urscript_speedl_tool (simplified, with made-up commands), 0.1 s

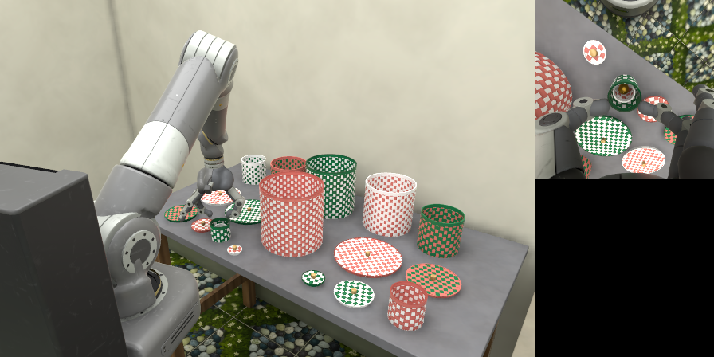R -174 635 1147, 0 100 0, -99 0 17, 43, tips 0 -35 158, 30 113 165, 0 31 160, -30 113 165. Base. Camera 718, -1 41 91, 100 3 0

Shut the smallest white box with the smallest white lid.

speedl(in_tool([-0.002, -0.002, -0.005, 0.00, 0.00, 0.00]), a=5)
rq_move(182)
set_thumb([0.000, 0.000, 0.000])
set_index([0.000, 0.020, -0.016])
set_middle([0.000, 0.000, 0.000])
set_ring([0.000, 0.020, -0.016])
set_base([0.000, 0.000, 0.00])
